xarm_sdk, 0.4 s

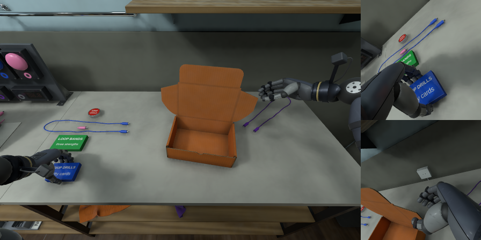R 643 -199 223, -11 87 -49, 99 6 -12, 36, tips 15 21 124, 21 73 125, 4 73 126, -13 73 122, -28 75 109. L 327 481 23, 0 0 -100, -99 -17 0, 61, tips 16 -8 124, 21 -84 126, 4 -84 125, -13 -84 122, -27 -81 109. Base. Head 10 45. Camera 130 15 563, 69 12 -71, 18 -98 0
right.set_servo_cartesian([643.0, -199.4, 222.8, -166.2, -59.8, 81.2])
right.set_gripper_position(320)
right.move_thumb(14.7, 21.4, 124.3)
right.move_index(21.2, 72.5, 125.2)
right.move_middle(3.8, 72.6, 125.6)
right.move_ring(-12.5, 73.2, 121.6)
right.move_little(-27.7, 75.3, 109.4)
left.set_servo_cartesian([327.4, 480.7, 23.0, -180.0, -0.3, -80.5])
left.set_gripper_position(544)
left.move_thumb(15.7, -7.7, 124.3)
left.move_index(21.2, -84.3, 125.5)
left.move_middle(3.9, -83.9, 125.2)
left.move_ring(-12.6, -83.8, 121.6)
left.move_little(-27.2, -81.1, 109.2)
base.move(0.0, 0.0, 0.0)
head.move(10.2, 45.2)

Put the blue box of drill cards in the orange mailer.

right.set_servo_cartesian([642.8, -199.7, 222.8, -166.3, -59.8, 81.3])
right.set_gripper_position(323)
right.move_thumb(14.8, 21.3, 124.3)
right.move_index(21.1, 71.7, 125.2)
right.move_middle(3.8, 71.9, 125.5)
right.move_ring(-12.5, 72.7, 121.6)
right.move_little(-27.8, 74.9, 109.4)
left.set_servo_cartesian([351.0, 432.3, 63.5, -180.4, -0.2, -81.1])
left.set_gripper_position(411)
left.move_thumb(16.2, -21.1, 123.5)
left.move_index(21.1, -77.3, 125.4)
left.move_middle(4.0, -77.8, 124.4)
left.move_ring(-12.5, -82.4, 121.5)
left.move_little(-27.3, -80.9, 109.2)
base.move(-0.1, 0.0, 0.0)
